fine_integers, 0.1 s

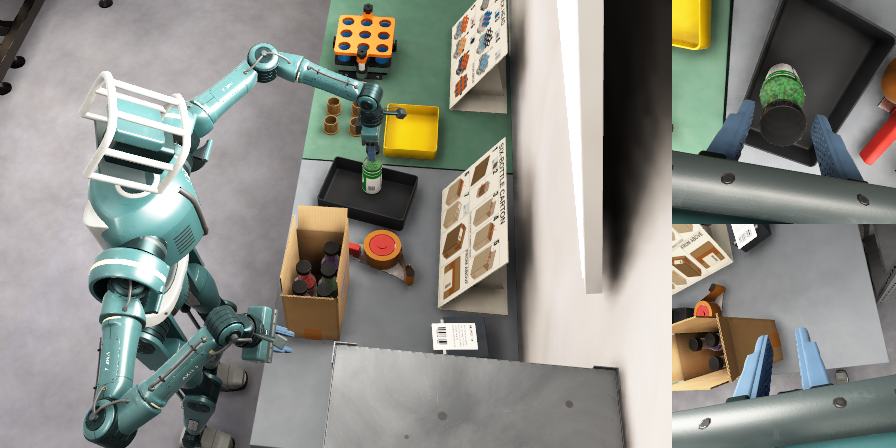R 409 -295 1222, 48 30 -82, 0 -94 -35, 24. L 540 439 1042, 6 0 -100, -3 -100 0, 56. Base. Camera 631 -1033 2703, -8 58 -81, 99 11 -2
40948,-29505,122223,-27104,1293,-6961,2367,53994,43898,104174,-31387,394,-1006,5588,0,0,0

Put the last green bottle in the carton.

40944,-29508,122218,-27104,1293,-6961,2367,53993,43879,104233,-31386,402,-1008,1588,-26,2,0
